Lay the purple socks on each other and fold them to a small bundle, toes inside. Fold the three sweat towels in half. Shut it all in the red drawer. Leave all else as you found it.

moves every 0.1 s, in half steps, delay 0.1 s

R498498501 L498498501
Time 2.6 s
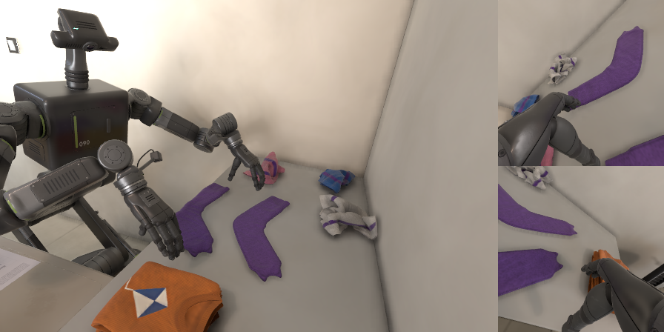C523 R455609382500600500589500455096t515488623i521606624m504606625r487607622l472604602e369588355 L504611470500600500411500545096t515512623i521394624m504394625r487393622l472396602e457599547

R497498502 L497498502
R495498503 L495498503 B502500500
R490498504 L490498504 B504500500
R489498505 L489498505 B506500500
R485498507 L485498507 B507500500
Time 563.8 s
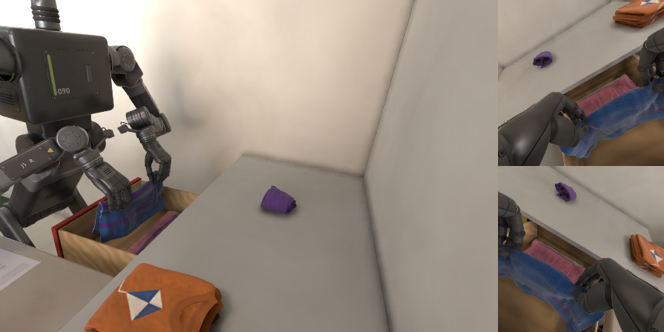C523 R411613426494598520595512471002t517542622i521559626m504559625r487552622l472554609e330593382 L423613466483598487405488529000t517458622i522442626m504443624r487448621l472446609e401589555

hold
R502508499 L502508499
R504518499 L504520499502500499500
R506526498498500499500 L506528498
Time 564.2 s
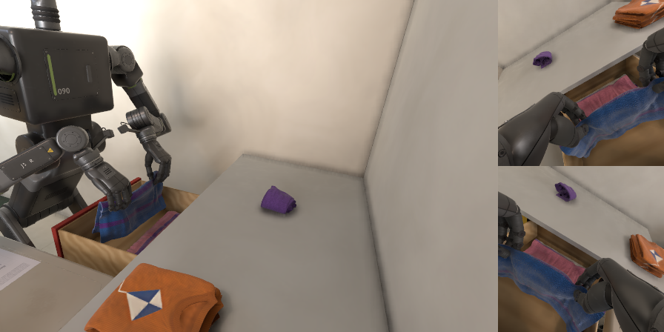C523 R411614426494598520595512471002t517542622i521559626m504559625r487552622l472554609e329593382 L423614466483598487405488529000t517458622i522442626m504443624r487448621l472446609e401589555

R505530496 L507530496501500498500
R508532498 L509530495
R511532495498502499500 L510530497501502498500
R513530494 L512530497501502498500
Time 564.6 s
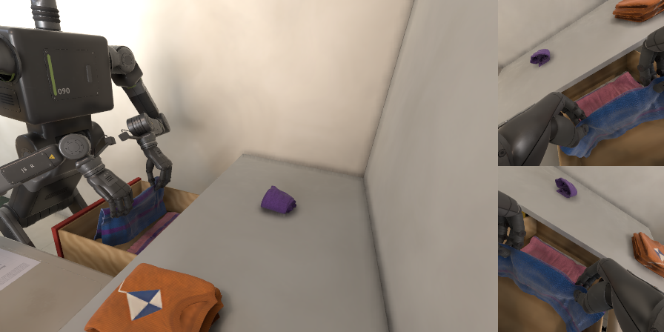C523 R412621426494598519595511471002t517542622i521559626m504559625r487552622l472554609e328593383 L425620466485598488405489529000t517458622i522442626m504443624r487448621l472446609e400589556

R513530496 L513530496
R517528495499500496500 L517530493499500496500
R521526492498500494500 L521526492498500494500
R522524491498500494500 L523524493498500492500
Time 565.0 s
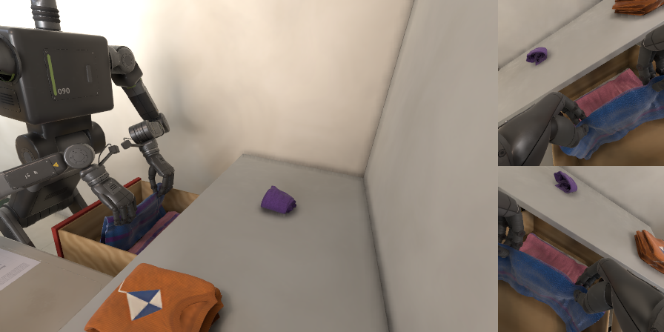C523 R415627425496598517595509470002t517542622i521559626m504559625r487552622l472554609e327594383 L427627465487598488405491530000t517458622i522442626m504443624r487448621l472446609e399589556

R526524490498500494500 L527522492498500492500
R531522491498500492500 L529524492498500492500
R531522491497500490500 L531522491498500492500e509500495
R531522491497500488500 L531522491497500490500e507500496
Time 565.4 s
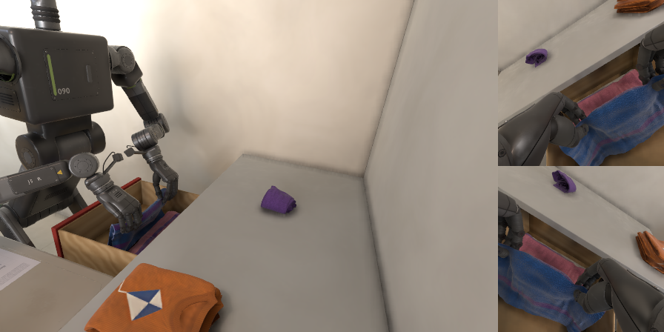C523 R421631423501599516595504470002t517542622i521559626m504559625r487552622l472554609e328594384 L433632463492599486405496530000t517458622i522442626m504443624r487448621l472446609e400590555

R528522490497500488500 L530522489497500488500t500483493e503502497
R528520490497500488500 L530520489496500487500
R530520489496500487500 L530520489496500487500
R531520491496502487500e505500503 L529518492494500487500m500505498
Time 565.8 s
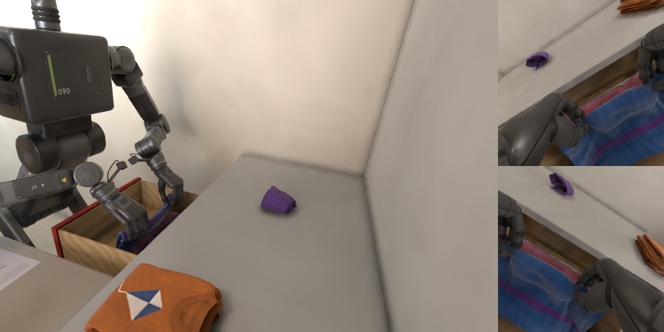C523 R426636421509599514595496471001t517543622i521559626m504559625r487552622l472554609e329595385 L439636461500599484405504530000t517458622i522441626m504443624r487448621l472446609e400590554

R529520492496502487500e506502505 L527518492495498489500l500501500
R527518492496500487500 L527518492496498487500
R523516493496500487500 L524518491495500485500i498515494
R521514492496500487500 L521516494495500485500
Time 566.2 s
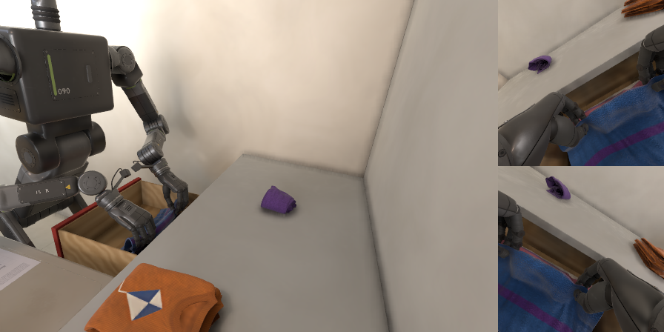C523 R432640419518598511595486470001t517543622i521559626m504559625r487552622l472554609e330595386 L445640460508598481405514529000t517457623i522441626m504444625r487448621l472447609e399591553

R519514492496500487500 L519514494496500487500
R517514493496500487500t500515494 L517512495497500488500
R515512495497500488500 L517512495497500490500
R513512496497500490500 L515510495497500490500
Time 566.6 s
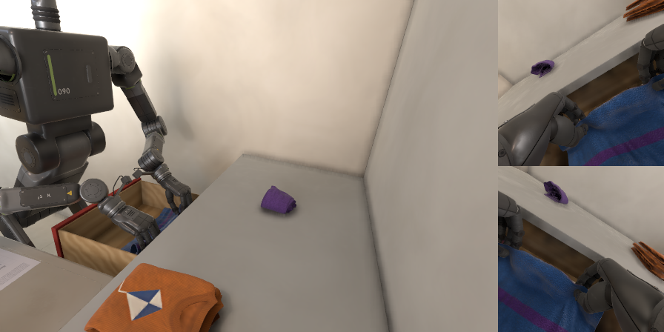C523 R436643418527596508593477471001t518543622i521560626m504558625r487552622l472554609e329596388 L449643458517596479407523529000t517457622i521441626m504444625r487448621l472447609e397592552

R513508496498500492500i499485495 L513508496498500492500
Rm500493497 L508504498498500494500
R504500499
Rt500516493r500499500
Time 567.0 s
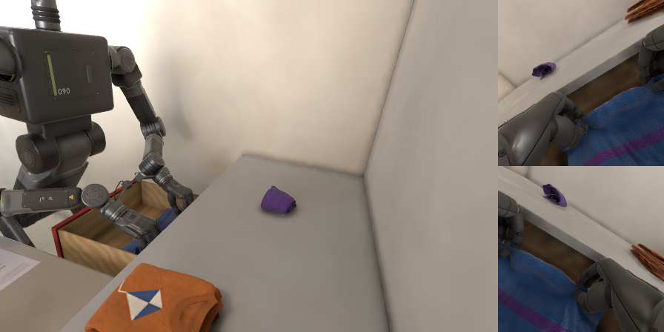C523 R438644418531595507592473471001t518543622i521559626m504558625r487552622l472554609e329596390 L451644458521595477408528529000t517457622i521441626m504444625r487448621l472447609e396592551

Ri499485494l500499500
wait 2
Rt500513495i499487495m501494498 Lt500487495i500514495m501504498
R501500498499500498500t499511496i499488496m501495498 L499500498t500490496i500512496m501503499
R499500498t499509496i499489496l500501500 Lt500491497i500511496l500499500
Rt498503499i499493498m500498499r500503500l500504500 Lt499498499i499507498m500501500r500497500l500496500
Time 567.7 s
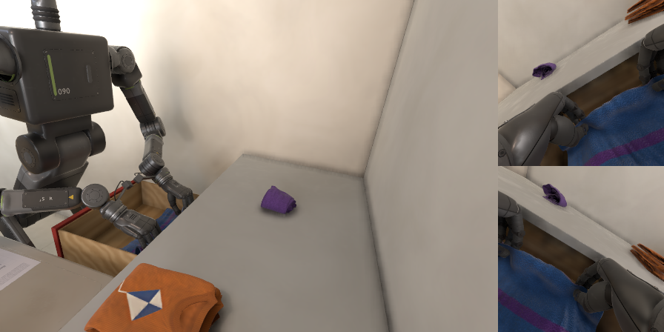C523 R438644417531595507592472471001t518543623i522559626m504557625r487551622l472553609e329596390 L451644458522595477408528529000t517457623i522441626m504443625r487448621l472447609e396593551

Rt497492501i499500499m500503500r501508499l500509500 L500500500t498507501i499500499m500496500r500491500l500493500
R498500501t497490502i499502499m500504500 L498500501t498510501i499497499m500495500l500491500
Rt497489502i499503499m501505500r500509500l500507500 L498500501499500498500t498510501m500494500r500492500l500493500
R498500501499500498500t499490501i500506500m500506500r500508500l500507500 L498500501t499511501i500494499m500494500r500493500l500492500
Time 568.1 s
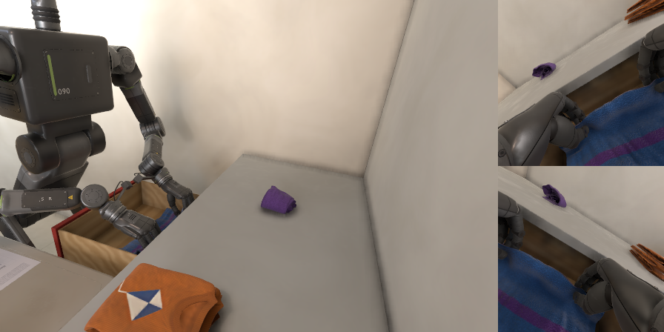C523 R438644418531595507592472471010t515535624i521560625m504560625r488558621l472561609e328597390 L450644458522595477408528529010t516465624i521440625m504440625r487441621l472439609e396593551

R498500501t500495500m500504500 Lt500506500i500496500
Rt500495500i500506500m500505500r500506500l500506500 L498500499t500505500i500495500m500495500r500494500l500494500
Rt500498500i500503500m500503500r500503500 Lt500503500i500495500m500496500r500495500l500495500
R500500500t500496500i500504500m500504500r500504500l500504500 Lt500503500i500496500m500496500r500496500l500496500
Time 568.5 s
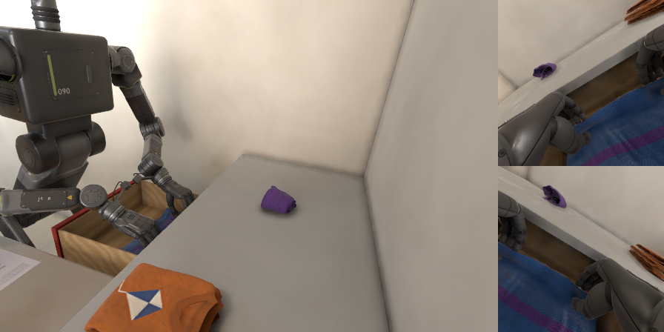C523 R438644418532594506591471472024t515527625i521566625m504566625r488567621l472568609e327597391 L450644458522595477409529529024t515473624i521434625m504434625r487434621l473432609e395593551

Rl500503500 L500500500l500497500
hold
R500500500
hold
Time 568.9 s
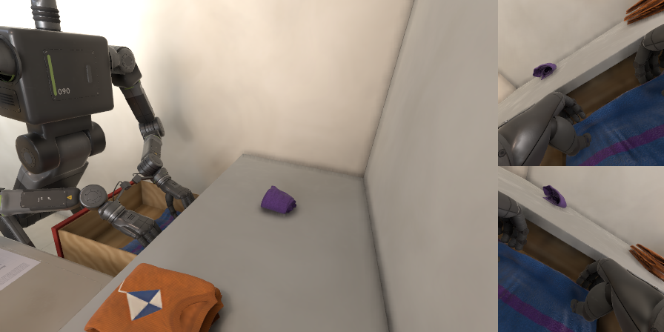C523 R437644418532594507591471471030t515524624i521569625m504569625r488570621l472572609e327597391 L450645458522595477409529529029t515475624i521431625m504431625r487431621l473428609e395593551

hold
R500494500 L500494500
R498488501t500501500 L498488501i500499500m500499500r500501500l500501500
R496482501 L496482501498500501500t501496500i500501500m500501500r500505500l500505500
R494480502i500499500m500499500l500499500 L494480502t500500501i500501500r500500501l500501500
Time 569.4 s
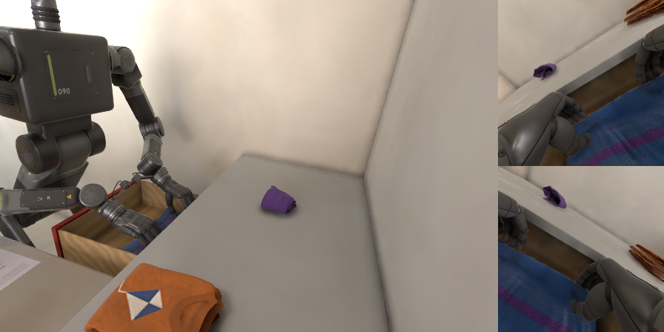C523 R437643418532594507591471471030t515524624i521569625m504569625r488570621l472572609e327596390 L449643458523595477409529529030t515475624i521431625m504430625r487431621l473428609e395592552

R494478502499500502500 L494476502t501495499i500502500r500503500l500504500
R496476501r500499500 L496476501t500501500i500500501r500498500l500498500e509494508
R498472501 L498472501501500502500t500501500
R498468499 L498470501t500502500m500499500l500498500
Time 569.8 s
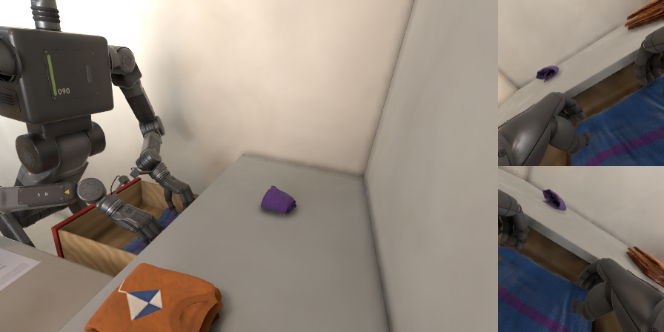C523 R436639419531595506592472471028t515525624i521568625m504568625r488569621l472571609e326596389 L448639459522595476408529528026t515472624i521432626m504432625r487433622l473431609e396591554

R496464499501500502500 L497466503t500501500m500500501
R498460499 L497462503502500501500i500501499m500501500
R498456499e507492481 L497456503503498503500m500501500
R497454497501500502500 L499454502503498503500t500501501r500501500
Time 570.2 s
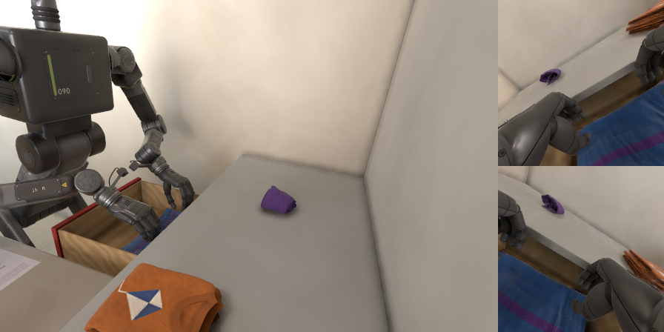C523 R435631419531595506592472471028t515525624i521568625m504568625r488569621l472571609e327595387 L447632459521595477408527528027t515474624i521432625m504432625r487431622l473430609e397591555

R497452497 L499452502503500503500t500500501
R497452497 L501452502503500503500m500501500l500501500
R499456496 L507448502502500501500t500495499i500502500m500502500e524494497
R502460493499498498500 L515446502504500499500t500499499i500501500m500501500e530494495
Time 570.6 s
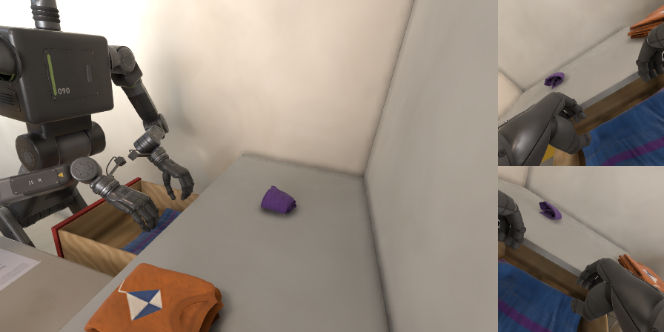C523 R434622418530595506592473471028t515525624i521568625m504568625r488569621l472571609e328594384 L447622460519596479407525528027t515474625i521433625m504432625r487432622l473430609e400590555

R505462490499496498500 L530442504503500497500e535492492
R508462485499496496500 L545438504503498497500t500501500e540490488
R512464484499496496500 L557440502503498497500e546486486
R513468481496498495500 L563446502503498497500e549484488
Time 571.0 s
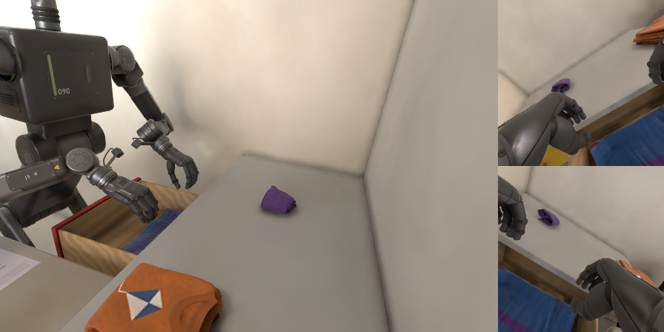C523 R435614416532595507592471474028t515525624i521568625m504568625r488569621l472571609e330593380 L453610461521596481408526528024t515473624i521434625m504433625r487432622l473430609e408588553

R515468479496498495500 L567456501503498495500e545482489
R515472481496498495500 L565466502503500495500
R515476481499496496500 L561476503503500497500
R513480481499496496500 L559482501
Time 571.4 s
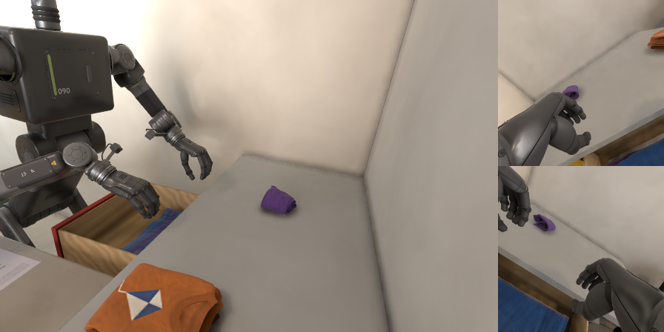C523 R438609412535594505591467476028t515525624i521568625m504568625r488569621l472571609e332591377 L466602461524596483408528528024t515473624i521434625m504433625r487432622l473430609e416584551

R509482483499496496500 L559484501501498498500
R508484485499498496500 L559486501503498497500
R508486485497498497500 L559488501
R508488485497496497500 L558488500501500498500
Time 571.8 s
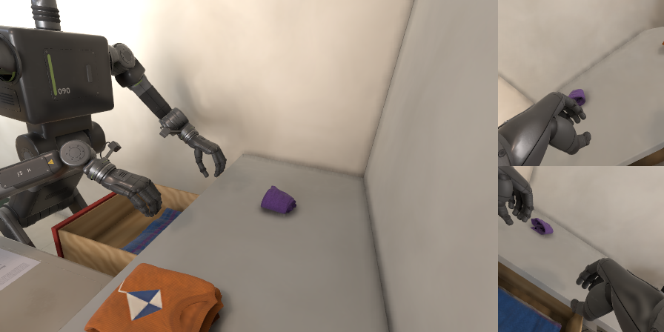C523 R440605409537593505591465478028t515525624i521568625m504568625r488569621l472571609e333589374 L478600462525596485408529528024t515473624i521434625m504433625r487432622l473430609e422582549

R508490485497496497500 L556488500501500498500
R507490488499498496500 L556490500501498498500
R507490488499498496500 L557492502503498497500
R507492488499498496500 L554492501e526484490
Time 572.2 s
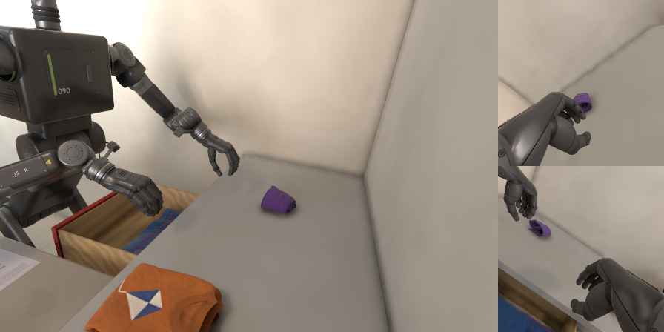C523 R442603406539592504591462481028t515525624i521568625m504568625r488569621l472571609e333587371 L490598462527595487409529528024t515473624i521434625m504433625r487432622l473430609e426579546

R505494488497498497500 L554492501501500498500
R505494488499496496500 L552494501501500498500
R505494488 L550494500501500498500
R503494489499498498500 L548494500501498498500
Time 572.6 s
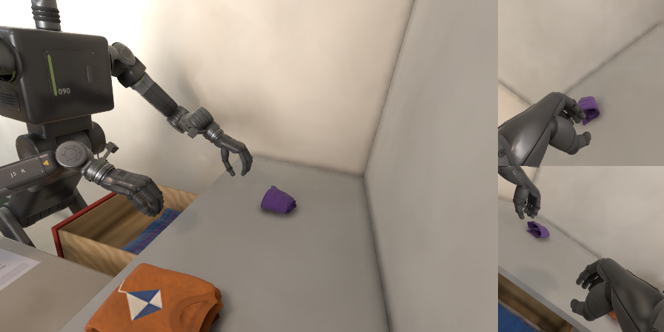C523 R443602404541591504590460483028t515525624i521568625m504568625r488569621l472571609e333586369 L501597462528595488409530528024t515473624i521434625m504433625r487432622l473430609e431576544

R502496491498498499500 L546496501501498498500
R502496493498498499500 L544496500
R502496493499498498500 L540496501502500499500
R502496493499498498500 L537496499501500498500
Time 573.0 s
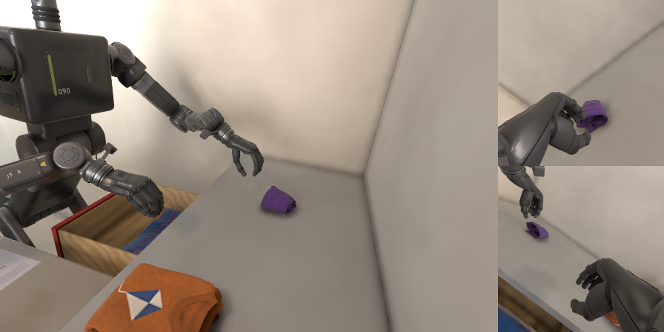C523 R444602402542591504590459485028t515525624i521568625m504568625r488569621l472571609e333585368 L510596462529595489409531528024t515473624i521434625m504433625r487432622l473430609e434574540

R502498493 L534498501
R503498495499498498500 L529498500
L519498501
R499498498499500498500
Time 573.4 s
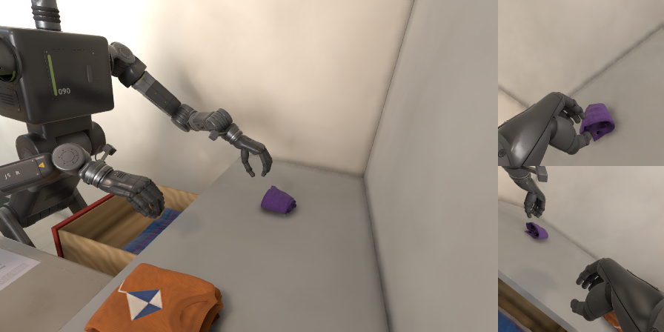C523 R444601401543590504590458486028t515525624i521568625m504568625r488569621l472571609e333584367 L517596462529595490409531528024t515473624i521434625m504433625r487432622l473430609e436573538

hold
hold
hold
hold
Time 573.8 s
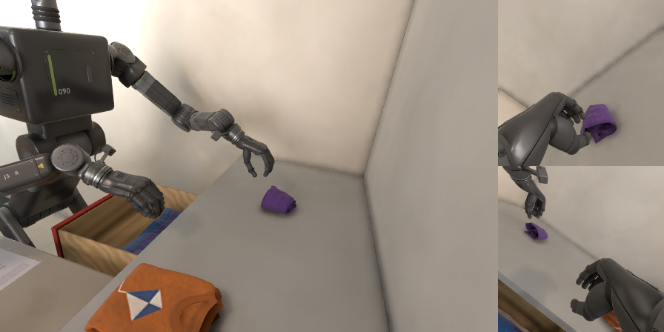C523 R444601401544590504589457486028t515525624i521568625m504568625r488569621l472571609e332584367 L517596462530595490409531528024t515473624i521434625m504433625r487432622l473430609e436573538

hold
R497498503 L496498501
hold
R496498501
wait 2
L498498501502500499500
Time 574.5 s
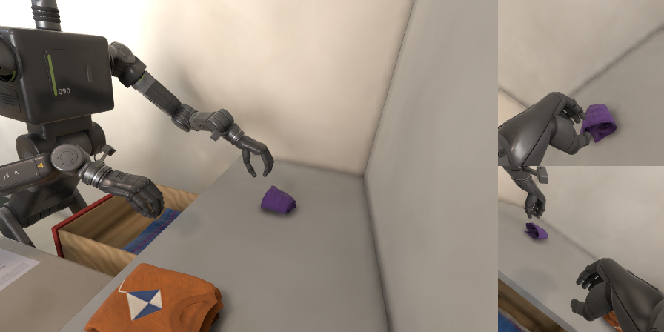C523 R444601401544590504589457486028t515525624i521568625m504568625r488569621l472571609e332584367 L517596462530595490409531528024t515473624i521434625m504433625r487432622l473430609e436573538

L508498498502500501500t500499500r500502500l500502500
L524498489502500506500t501492498i500503499m500502499
L541500482502500508500t500497500i500503500m500503500r500503500l500503500
L549502475505500511500t500495499i500502500m500501500
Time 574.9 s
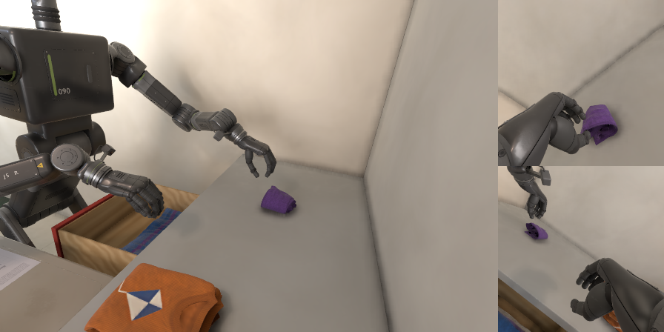C523 R444601401544590504589457486028t515525624i521568625m504568625r488569621l472571609e332584367 L521596460527596491408528528018t516468623i521436624m504435625r487434622l473432609e439571534

L549504475506500513500t499503501i500499501m500500501r500502500l500502500
L548506478506498513500t500502501i500501501m500501501r500503500l500503500
L539510482503498512500t500498500i500502500m500502500r500503500l500503500
L529516485503500510500t500500501i500502500r500502500
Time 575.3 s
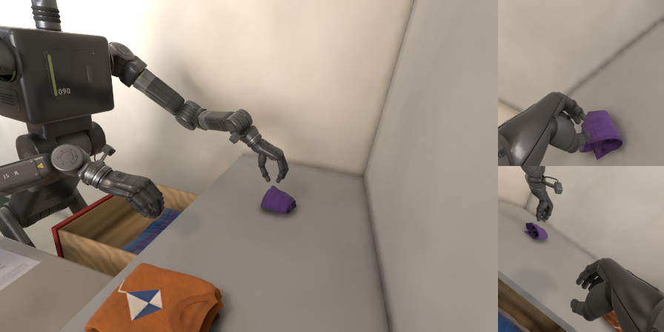C523 R444601401544590504589457486028t515525624i521568625m504568625r488569621l472571609e332584367 L530599456518598495406519529018t515469624i521436626m504436626r487438622l473435609e445565523

L520522490502500508500t500497499i500503499m500502499r500501500
L513526494502500506500t501490497i500507498m500504499
L506522498501500504500t500498500i500501500m499500500
Lt501492498i500503499m500501499
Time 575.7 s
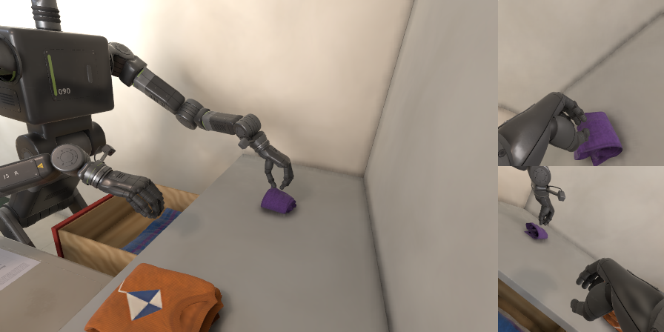C523 R444601401544590504589457486028t515525624i521568625m504568625r488569621l472571609e332584367 L533604454513599496405514529007t516462622i521442624m504439625r487439622l473436609e446563517

L498502501t499505502i500498501m500500501
Lt500498499i500501500m500502500
Lt499505502i500498501m500500501
Lm500501500
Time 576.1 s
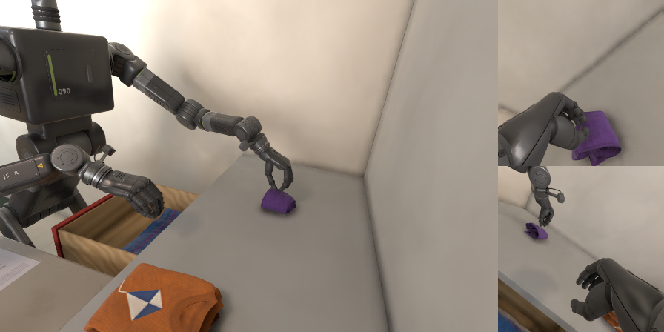C523 R444601401544590504589457486028t515525624i521568625m504568625r488569621l472571609e332584367 L533604454513599496405514529011t515465624i521440625m504439625r487439622l473436609e446563517

L498498501
L498502501
L498504501
L499506502
L498506501
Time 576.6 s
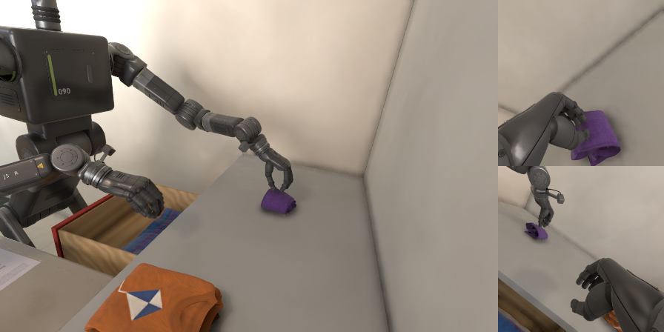C523 R444601401544590504589457486028t515525624i521568625m504568625r488569621l472571609e332584367 L533605454513599496405514529012t515467625i521439625m504440625r487439622l473436609e446564517

L498508501
L498508501
L499510502e501498502
L498510501e501498502
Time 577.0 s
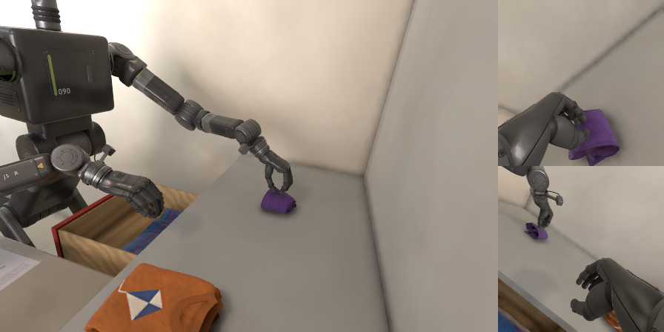C523 R444601401544590504589457486028t515525624i521568625m504568625r488569621l472571609e332584367 L533608454513599496405514529012t515467625i521439625m504440625r487439622l473436609e446564517

L499510502
L498510501
L498510501
L498510501
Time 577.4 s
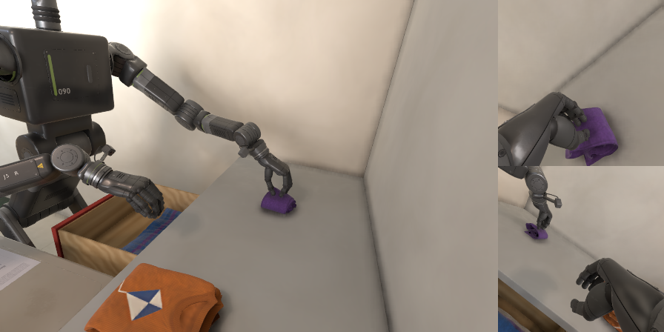C523 R444601401544590504589457486028t515525624i521568625m504568625r488569621l472571609e332584367 L533610454513599496405514529012t515467625i521439625m504440625r487439622l473436609e445564516

L498510501
L498510501
L498510501
L499510502
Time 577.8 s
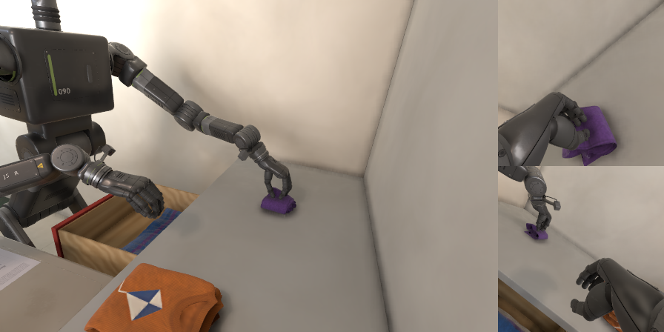C523 R444601401544590504589457486028t515525624i521568625m504568625r488569621l472571609e332584367 L533613454513599496405514529012t515467625i521439625m504440625r487439622l473436609e445565516

L499510502
L499510502
L498510501
L498510501m500499500
